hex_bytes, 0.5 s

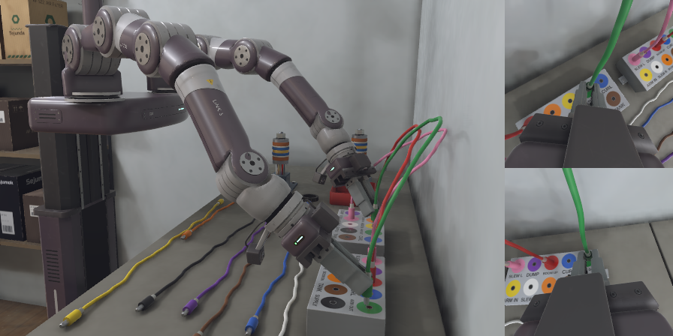R 154 283 600, 75 64 -17, -21 -2 -98, 13. L 255 278 933, 36 74 -57, -84 1 -54, 12. Base. Camera 1257, 0 20 98, 100 0 0

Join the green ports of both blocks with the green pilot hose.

80D7A084E82481A830FF47B27EE842800800800FFF800800800
